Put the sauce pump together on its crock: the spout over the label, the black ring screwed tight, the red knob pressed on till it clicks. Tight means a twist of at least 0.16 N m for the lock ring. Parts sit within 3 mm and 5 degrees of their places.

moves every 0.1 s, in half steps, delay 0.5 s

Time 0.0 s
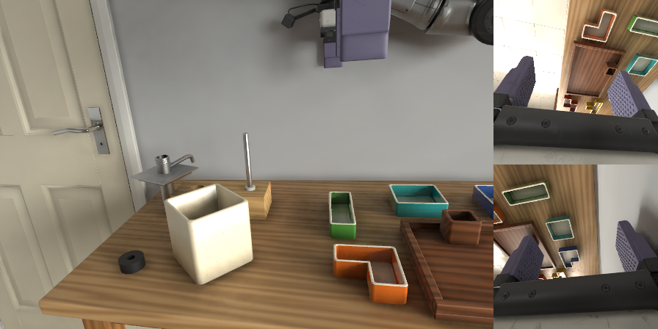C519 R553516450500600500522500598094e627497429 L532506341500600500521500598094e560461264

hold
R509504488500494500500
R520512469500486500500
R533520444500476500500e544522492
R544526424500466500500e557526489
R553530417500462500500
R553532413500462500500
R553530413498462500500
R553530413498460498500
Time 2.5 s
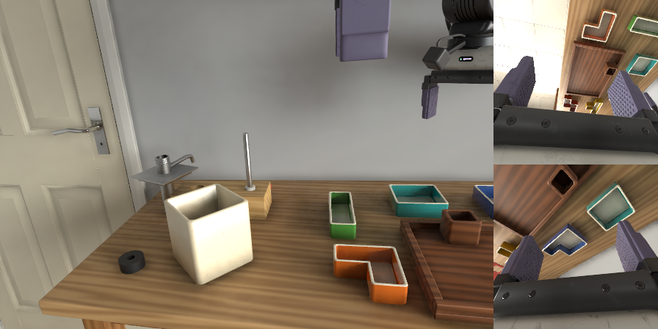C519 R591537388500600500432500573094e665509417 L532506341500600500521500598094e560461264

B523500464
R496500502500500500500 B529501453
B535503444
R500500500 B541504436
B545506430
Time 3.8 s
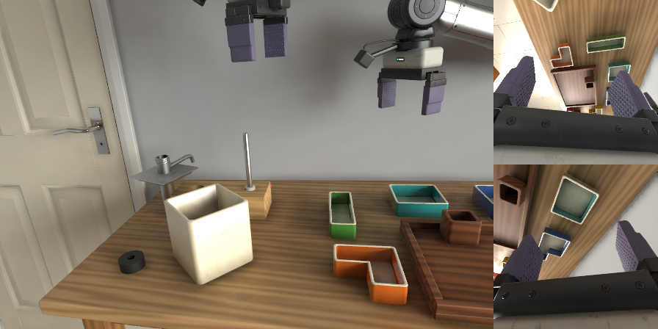C519 R580537420500600500465500594094e659509418 L507507399500600500558500582094e500461322

B521515457
B515512468
B509508480
hold
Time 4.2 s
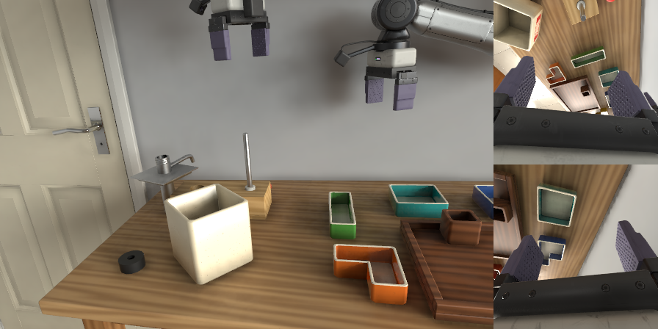C519 R576537433500600500486500599094e654509414 L501506428500600500574500568094e478461353

hold
hold
hold
hold
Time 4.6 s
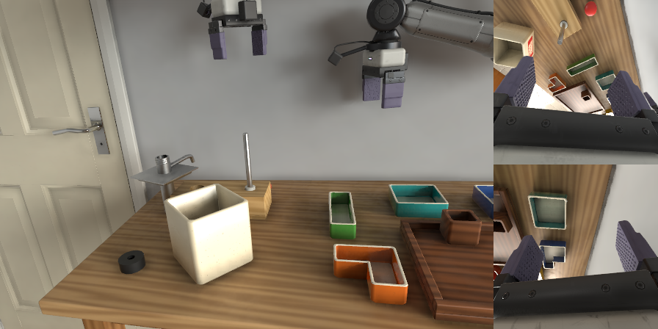C519 R576537438500600500497500600094e651509410 L501506443500600500581500558094e470461367

hold
R500504500 L500504500
R500518500e500518500 L500518500e500518500
R500536500e500536500 L500536500e500536500
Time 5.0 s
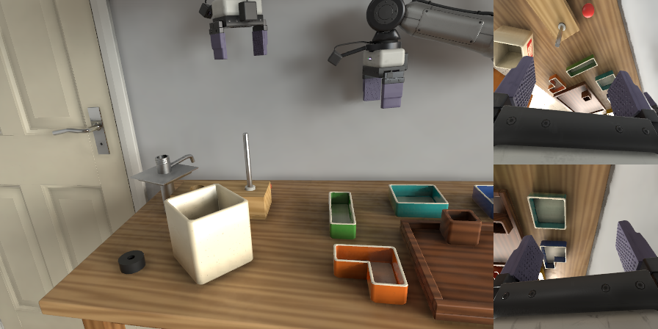C519 R576537438500600500498500600094e651509410 L501506443500600500582500558094e470461367

R500546498e500544500 L500546498e500546500
R500542500e500542500 L500542500e500542500
R500536500e500542500 L500536500e498538500
R500520500e500528500 L500522500e498524502
hold
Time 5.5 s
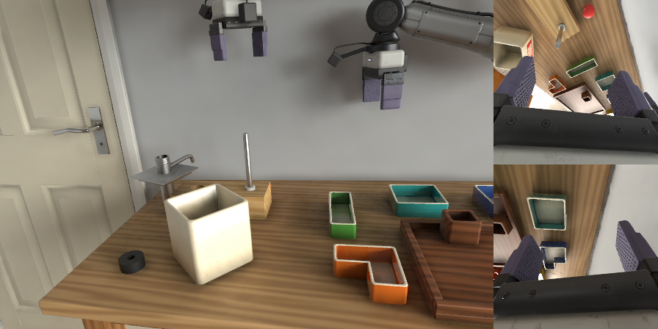C519 R576540439500600500498500600094e651512410 L501509443500600500582500558094e470465367

hold
hold
hold
L498502500500502500464
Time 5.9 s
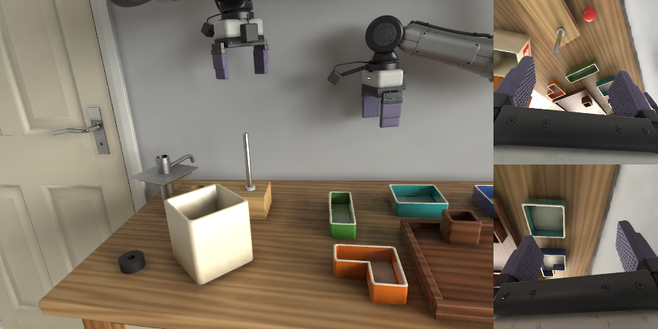C519 R576549438500600500498500600094e651520410 L501518443500600500582500558094e470473368

L482510497500514500500
L460520494500528500500
L434532490500544500500
L417540487500558500500
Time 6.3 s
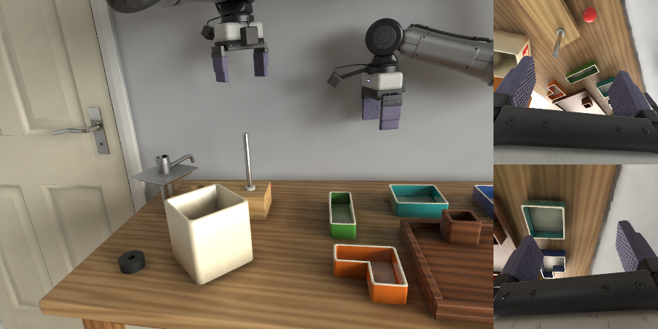C519 R576549438500600500498500600094e651520410 L501518443500600500582500558094e470473368

L409544485500564500500
L409546485500564500500
L411546485500564500500
L411546485500564500500
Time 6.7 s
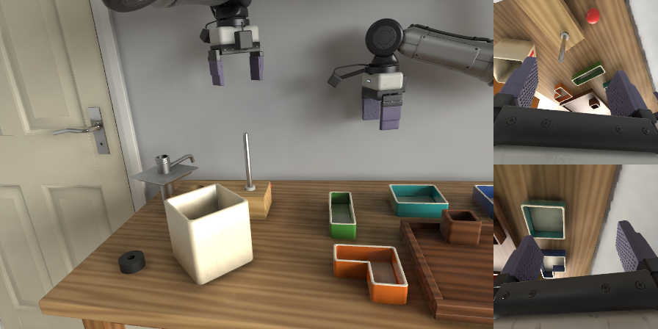C519 R576549438500600500498500600094e651520410 L495521442500600500589500545079e468472364

L411548487502566500500
L415554487502564500500
L429558488500550502500
L444558491500536502500
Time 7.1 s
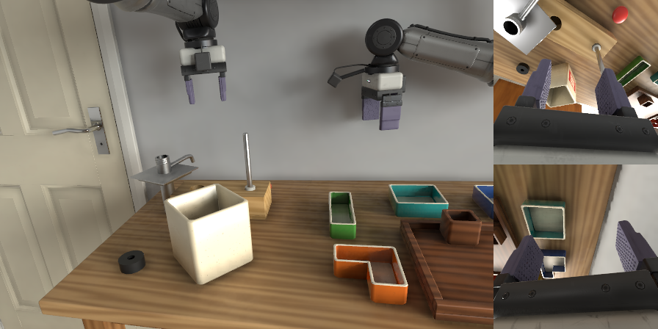C519 R576549438500600500498500600094e651520410 L476531439500600500600500500058e465470359

L468544494500520500500
L486530497
L498514502502502502500
L502506502
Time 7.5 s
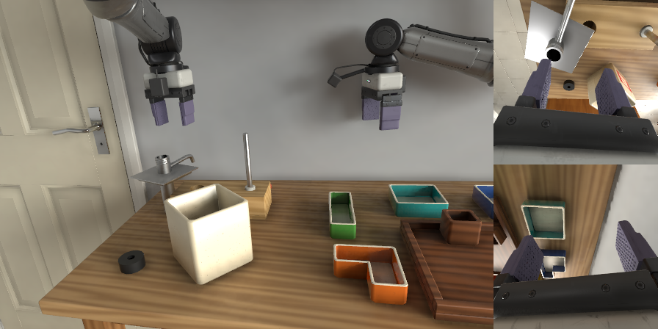C519 R576549438500600500498500600094e651520410 L457542436501600500589499455058e465471359

hold
hold
L500518500
L502538500
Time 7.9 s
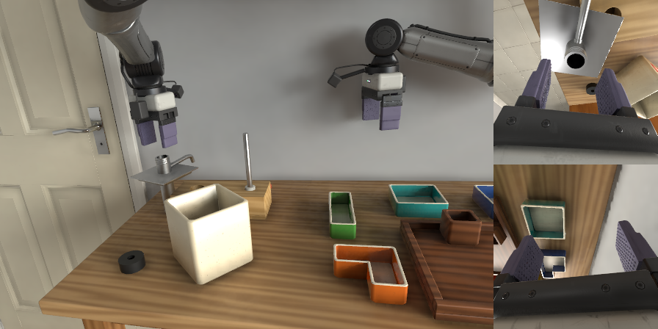C519 R576549438500600500498500600094e651520410 L450551435500600500583499444058e468473361

L504556500
L502558500500500500484e527520527
L500548498
L498530500
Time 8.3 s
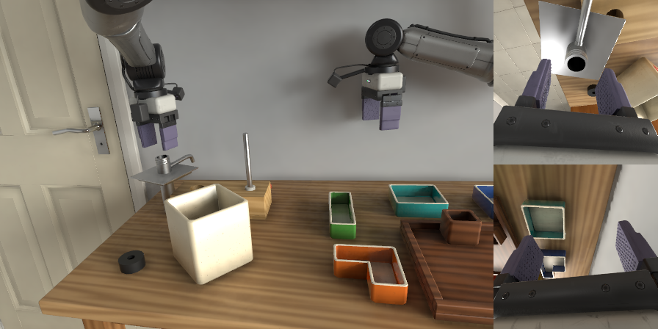C519 R576549438500600500498500600094e651520410 L451551435500600500583501444058e468474362

L500514500
hold
L500500500
L500500500500500500477
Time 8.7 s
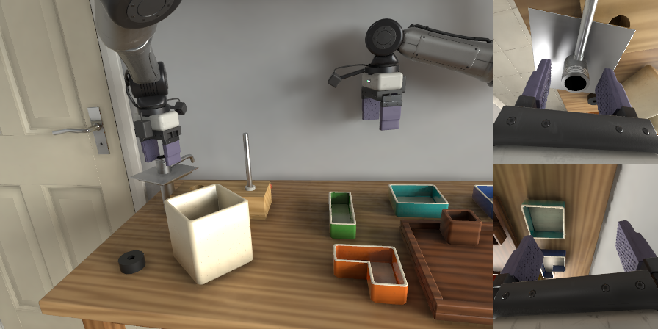C519 R576549438500600500498500600094e651520410 L451563435500600500583500444058e473478367

hold
hold
hold
hold
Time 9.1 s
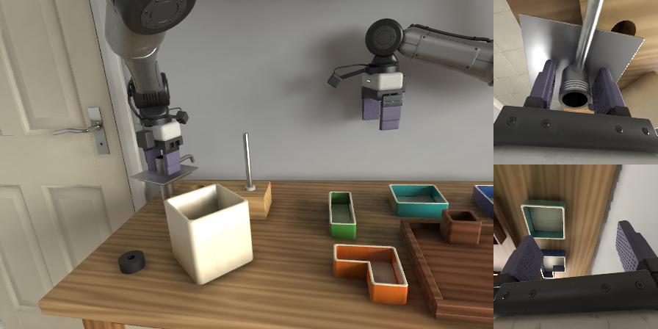C519 R576549438500600500498500600094e651520410 L451565435500600500583500444042e475479368

hold
L500478500500502500500
L500452498500506500500
L500418496500512500500
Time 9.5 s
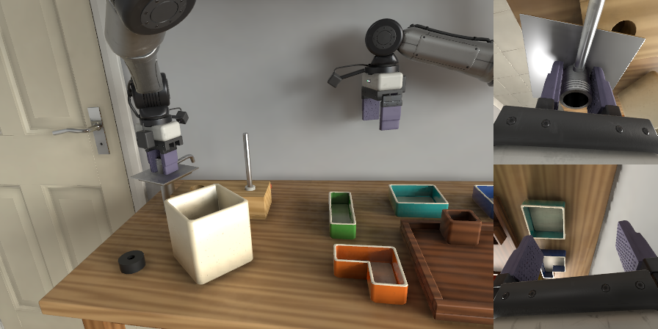C519 R576549438500600500498500600094e651520410 L451566435500600500583500444032e475479368

L504396492500516500500
L509388482500516498500
L516392473500518498500
L522398457498518498500e457446438
L531410444498518498500e462450432
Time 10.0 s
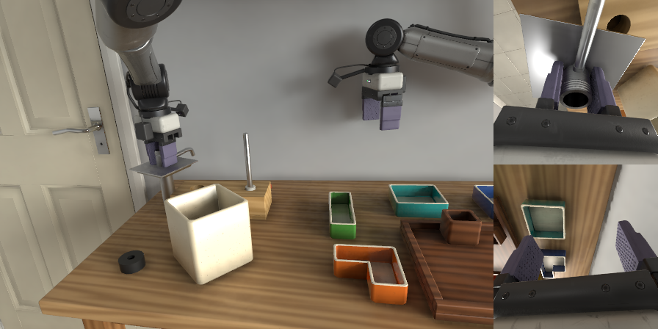C519 R576549438500600500498500600094e651520410 L451556434499600500580501440032e469475362

L540426430500518500500e468458422
L547444416500518500500
L551466409500518498500
L553484403498518498500
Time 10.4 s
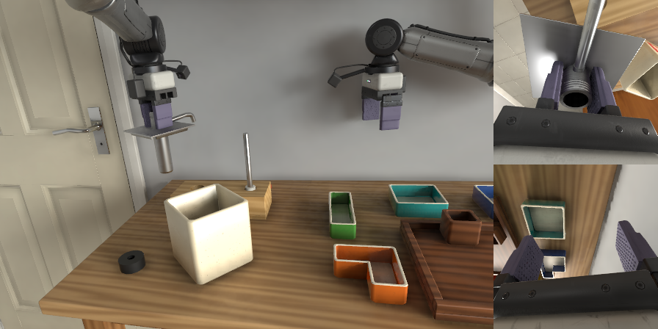C519 R576549438500600500498500600094e651520410 L455533428500600500572500430032e459464350

L555504403498514498500
L553524407
L549550415500502500500
L542570426500502500500
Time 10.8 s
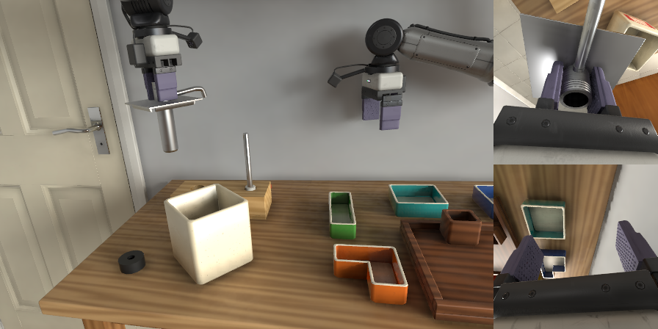C519 R576549438500600500498500600094e651520410 L464521412499600501562501421032e454457332

L531586446
L522598461e512532495
L513596477
L507584488
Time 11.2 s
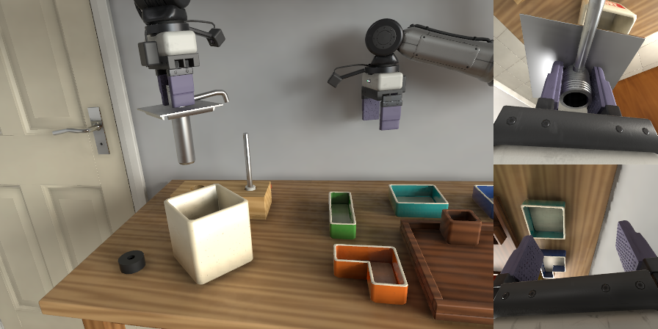C519 R576549438500600500498500600094e651520410 L476526392499600500556500417032e455456316

L502560494
L502536498
L500514500
hold
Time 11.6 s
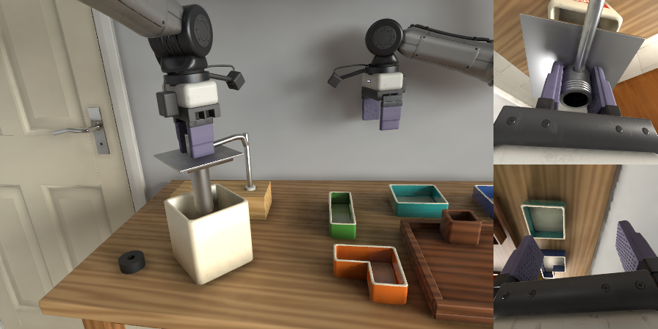C519 R576549438500600500498500600094e651520410 L481546383500600500556500417032e458463314

hold
hold
L498500500
L498504500500498500500
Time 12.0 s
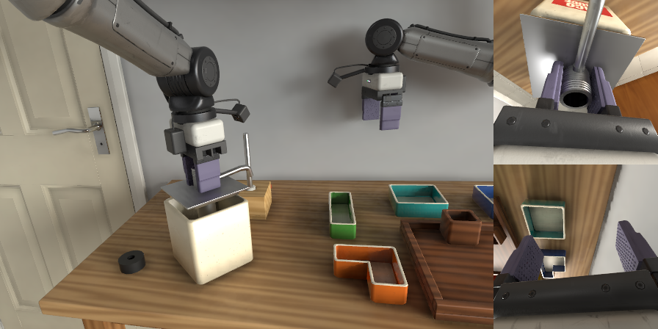C519 R576549438500600500498500600094e651520410 L481556382500600500556500417032e459468315

L498506500
L500508500
L500508500
L500508500
L498508500
L498508500
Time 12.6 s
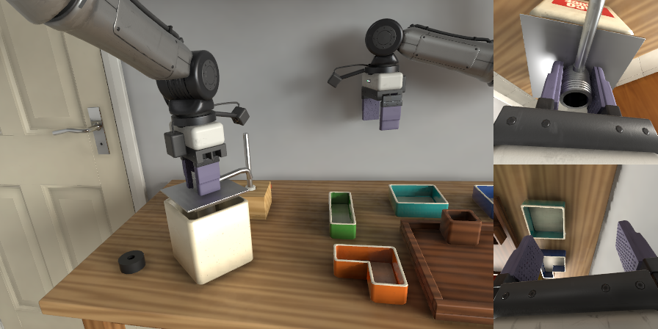C519 R576549438500600500498500600094e651520410 L481557382500600500557500418032e459468316

L500508500
L500508500
L500506500
hold
